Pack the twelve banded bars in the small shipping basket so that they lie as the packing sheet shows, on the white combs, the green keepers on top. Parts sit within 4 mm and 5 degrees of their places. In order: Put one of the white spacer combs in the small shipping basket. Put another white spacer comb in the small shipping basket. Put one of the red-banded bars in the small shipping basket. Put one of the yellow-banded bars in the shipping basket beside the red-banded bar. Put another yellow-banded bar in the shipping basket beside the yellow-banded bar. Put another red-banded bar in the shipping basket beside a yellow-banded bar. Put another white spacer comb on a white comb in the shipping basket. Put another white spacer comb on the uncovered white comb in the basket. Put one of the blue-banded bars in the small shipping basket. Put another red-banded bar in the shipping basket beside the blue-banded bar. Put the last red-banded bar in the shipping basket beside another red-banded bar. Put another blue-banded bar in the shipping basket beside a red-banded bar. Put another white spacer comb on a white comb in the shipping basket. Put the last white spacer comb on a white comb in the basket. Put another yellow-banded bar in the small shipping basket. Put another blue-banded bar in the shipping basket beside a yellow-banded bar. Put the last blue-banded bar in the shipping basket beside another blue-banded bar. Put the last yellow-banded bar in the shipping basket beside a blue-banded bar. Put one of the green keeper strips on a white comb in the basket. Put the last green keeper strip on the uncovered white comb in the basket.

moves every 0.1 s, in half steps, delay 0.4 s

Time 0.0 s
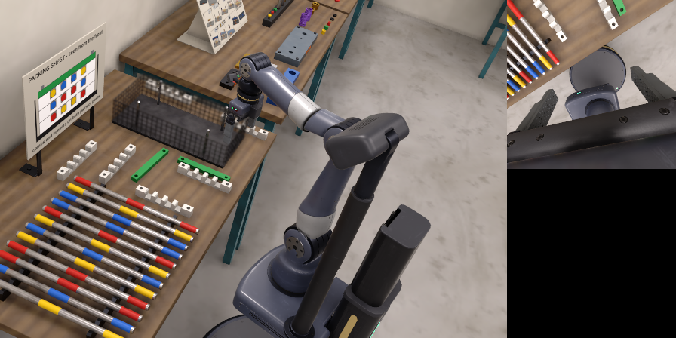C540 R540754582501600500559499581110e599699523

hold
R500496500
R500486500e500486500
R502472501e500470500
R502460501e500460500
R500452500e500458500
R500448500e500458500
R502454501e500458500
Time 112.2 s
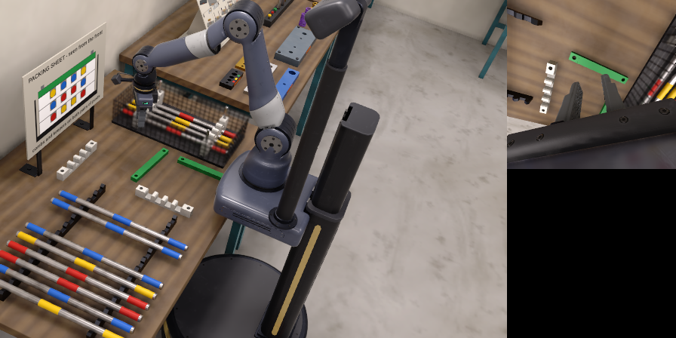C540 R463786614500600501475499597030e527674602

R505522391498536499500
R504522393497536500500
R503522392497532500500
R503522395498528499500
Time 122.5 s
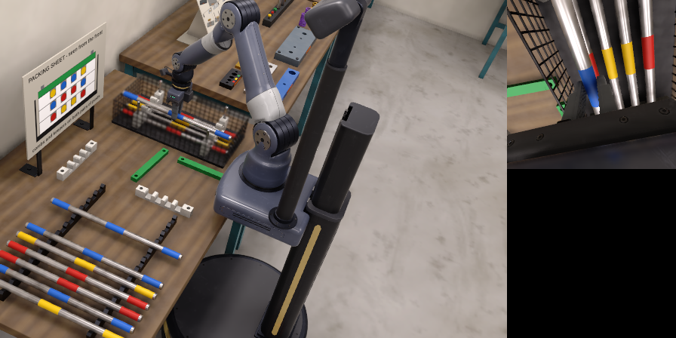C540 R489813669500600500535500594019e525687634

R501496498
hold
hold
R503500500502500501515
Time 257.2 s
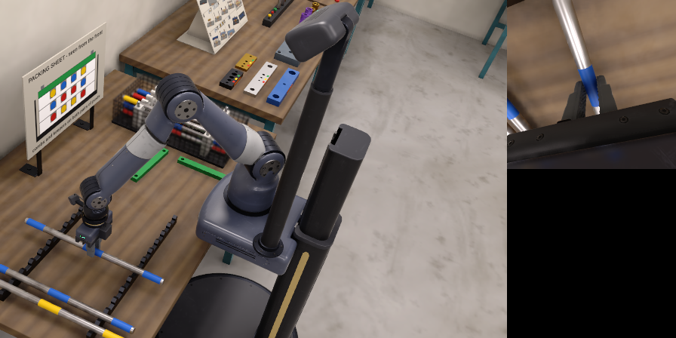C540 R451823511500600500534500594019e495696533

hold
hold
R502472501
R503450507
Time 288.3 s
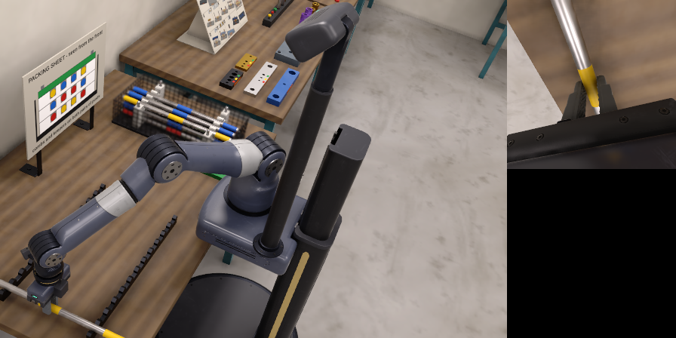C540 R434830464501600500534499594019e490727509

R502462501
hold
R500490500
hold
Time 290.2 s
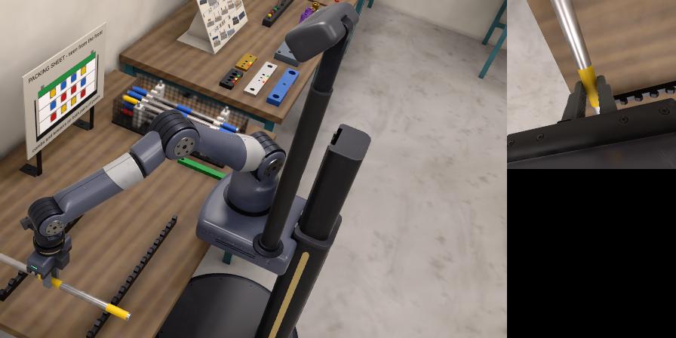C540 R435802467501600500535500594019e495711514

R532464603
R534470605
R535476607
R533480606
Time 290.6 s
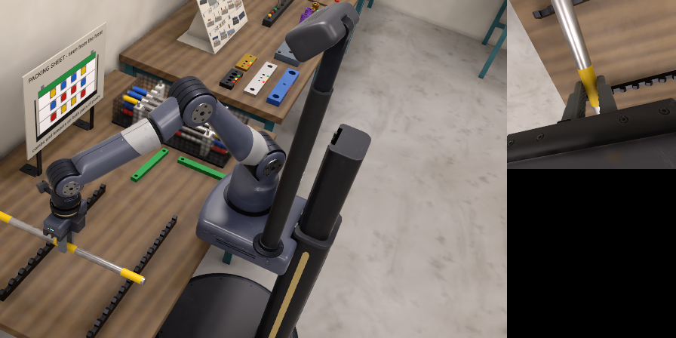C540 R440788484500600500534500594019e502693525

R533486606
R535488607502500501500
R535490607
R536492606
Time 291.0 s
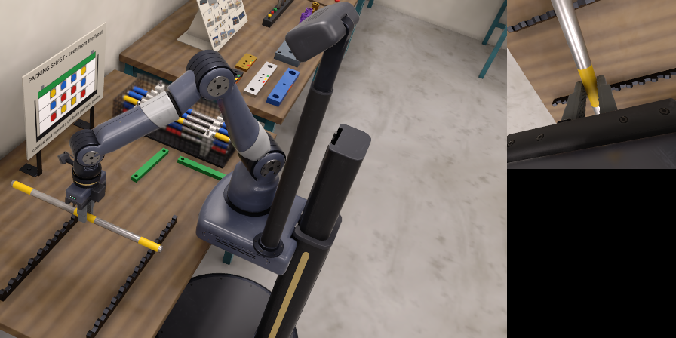C540 R447783507500600500534500594019e510681538

R537492607
R538492605
R540494606
R540494604
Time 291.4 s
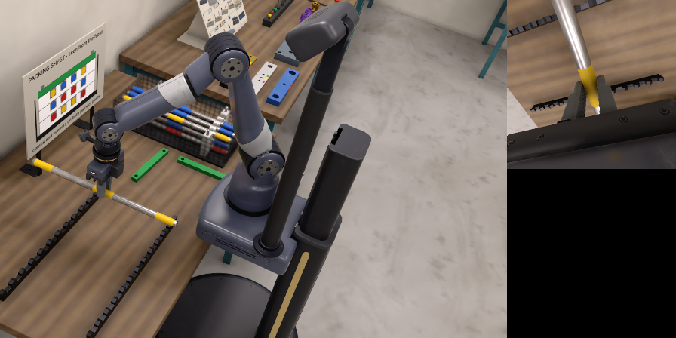C540 R454782530500600500534500594019e518674550

R540492604
R541492605
R544494604
R546494605
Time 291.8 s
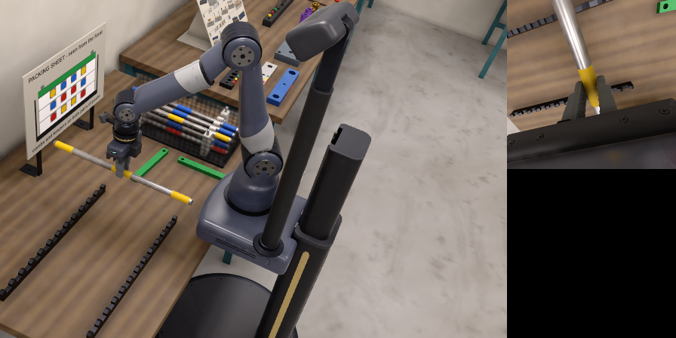C540 R462783553500600500534500594019e525670559

R546494605
R544494604
R544494604
R547494604
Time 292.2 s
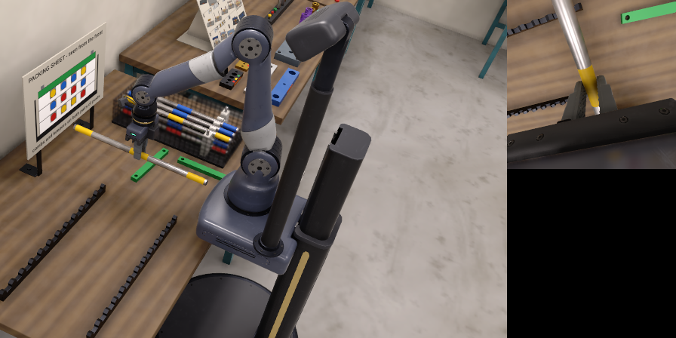C540 R471782575500600500534500594019e532667566

R548494602
R548494602
R547494604
R547494604
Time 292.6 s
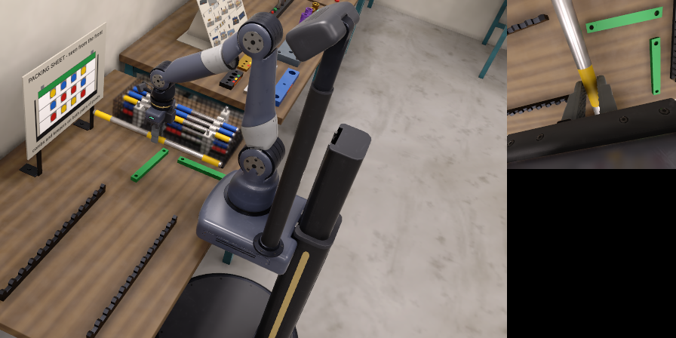C540 R481782597500600500534500594019e537666572

R547494604
R548494602
R548494602
R548494602
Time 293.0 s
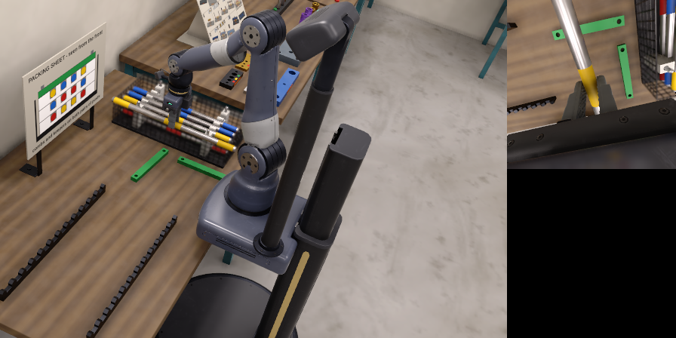C540 R491782619500600499534501594019e538667578

R550494603
R551494602
R551494602
R549494601
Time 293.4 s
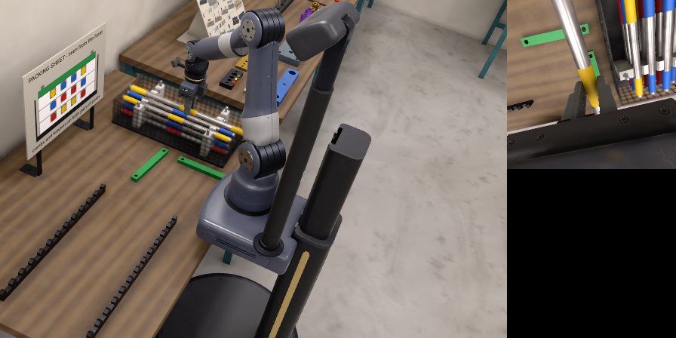C540 R501782641500600499534501594019e539669588

R545494593
R541494585
R531494561502500501500
R520494538
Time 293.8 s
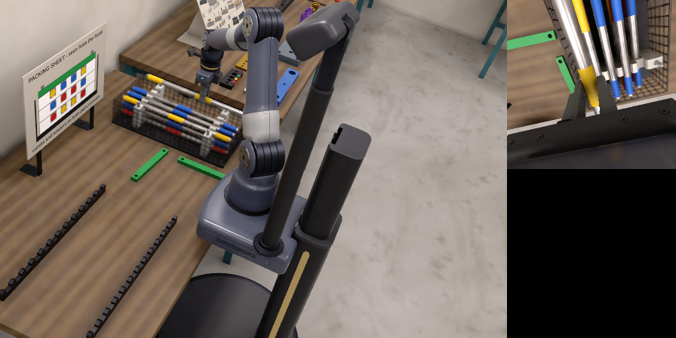C540 R512782662500600499534501594019e540673600

R508492516
hold
hold
hold
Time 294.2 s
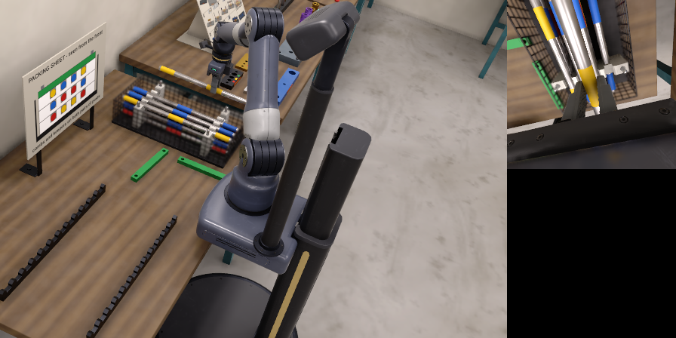C540 R520783678500600499534501594019e542678610

hold
hold
R498494496
R499494494
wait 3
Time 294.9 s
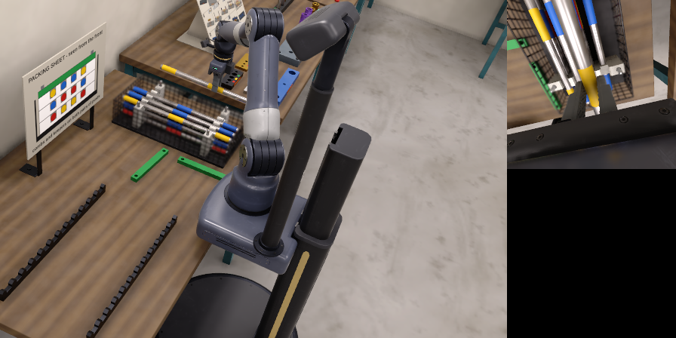C540 R520782680500600500534500594019e542679612

R487496508
R473500518
R451510532
R435520544
R429534548
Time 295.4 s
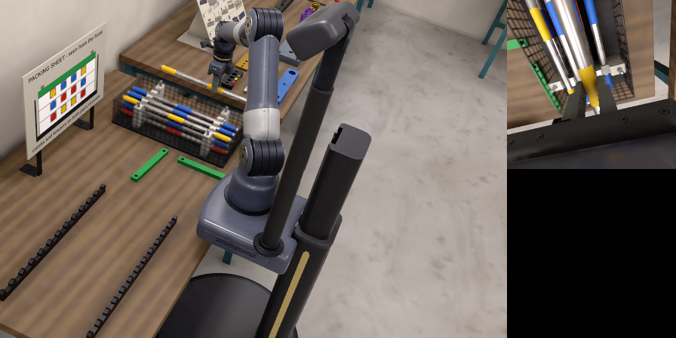C540 R520783679500600500534500594019e542679612

R433546543
R451558532
R470566518
R487562508
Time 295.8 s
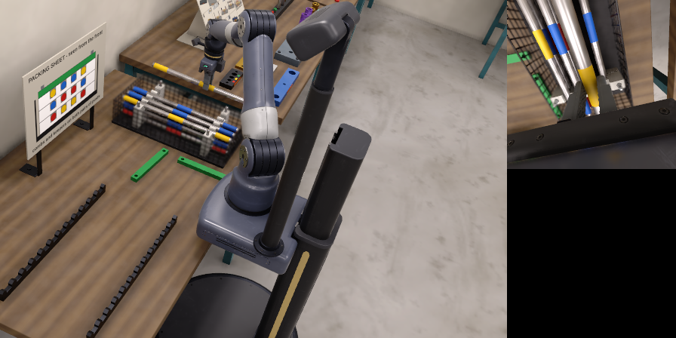C540 R511786686500600499534500594019e536685618

R497552500
R502546497
R502540497
R502530497
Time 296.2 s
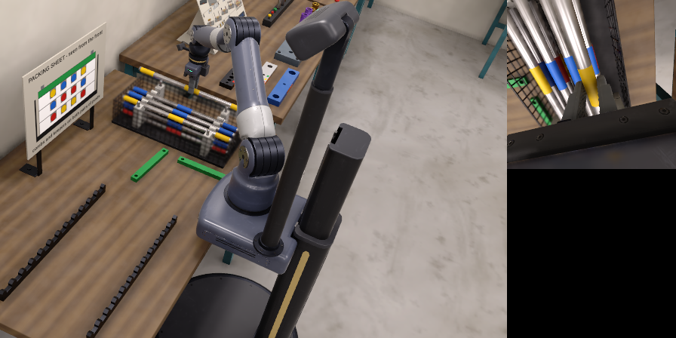C540 R499800694500600500534500594019e529697628

R502518497
R501506498
R501496498
hold
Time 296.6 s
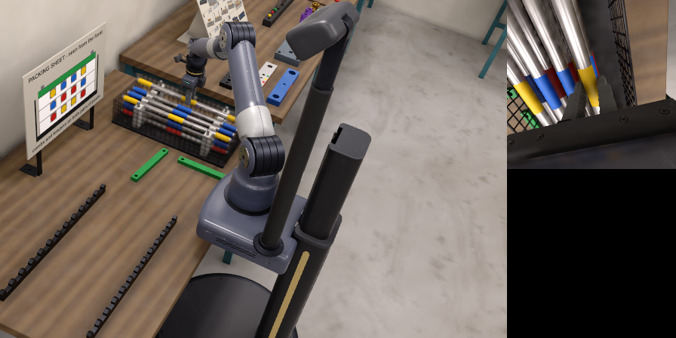C540 R499812694500600500534500594019e527704632

hold
R501500498500500500514
R501500498500500500508
R502502497
hold
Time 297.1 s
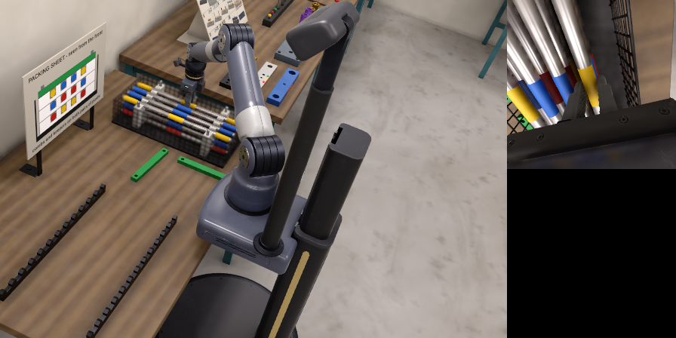C540 R499815694500600500534500594019e526705633

hold
hold
R501480498
R501460496500502500500
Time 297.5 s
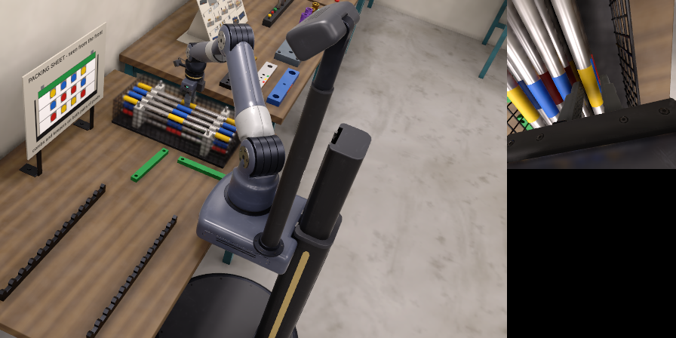C540 R499815694500600500534500594027e526706633

R503446485502508501500
R506444470500514500500
R508456464500522500500
R509474467500532500500
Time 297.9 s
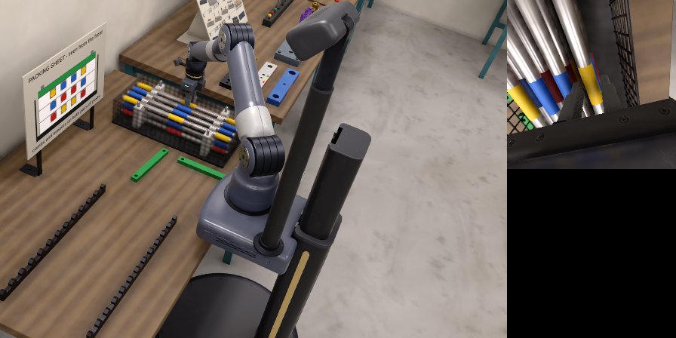C540 R499813694500600500534500594027e526705633

R508486471500536500500
R506490475500536500500
R506492475498538499500
R504492476498538499500
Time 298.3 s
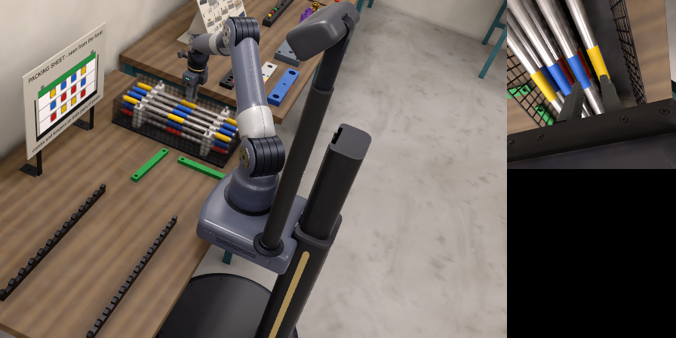C540 R500803688500600500546500589027e528696627

R504494476500536500500
R506494475500536500500
R506494475499536502500
R504496476499536502500
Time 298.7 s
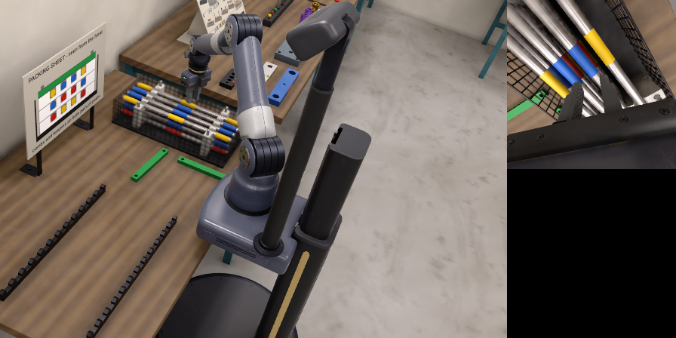C540 R501801683501600500569500572027e529692623

R506496477500536500500
R506496475500536500500
R506496475500536500500
R504496476500538500500
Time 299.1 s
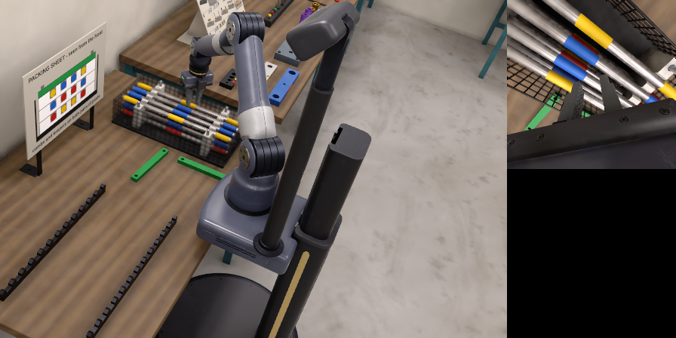C540 R502800678500600500586500551027e530689620

R506498477500538500500
R507498476500536500500
R506496475500536500500
R506498475500536500500
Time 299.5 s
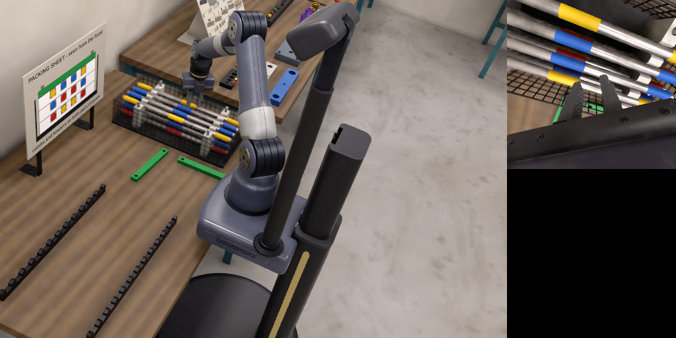C540 R503800673500600500597500525027e531686617

R504498476500536500500
R504498476500536500500
R506498475497536500500
R506498477499534502500
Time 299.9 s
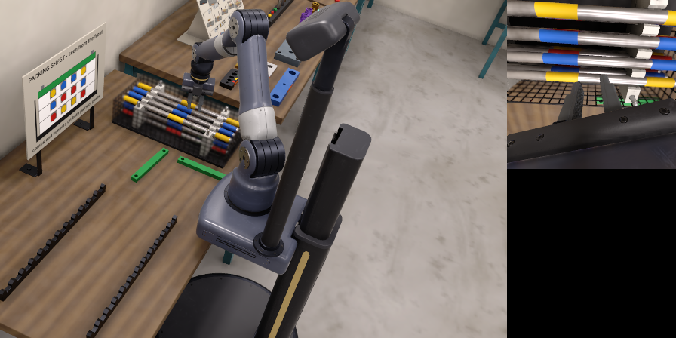C540 R504800668500600500600500497027e532683614

R505500486500522500500
hold
hold
R500498500
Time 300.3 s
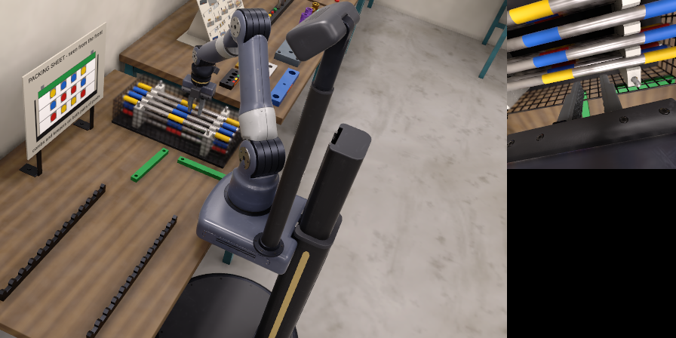C540 R505799663500600500595500470027e533681611

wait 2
R502500490500516500500
R505500479500530500500
R506498475500536500500
R506498475500538500500
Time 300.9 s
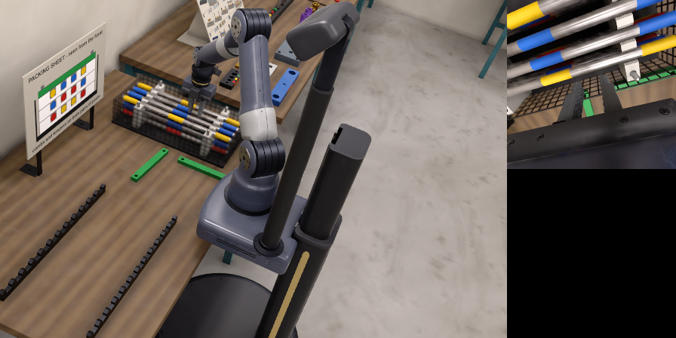C540 R506799661500600500593500464027e533680610

R506498475500538500500
R507498476500536500500
R506498477500536500500
R504500476500536500500
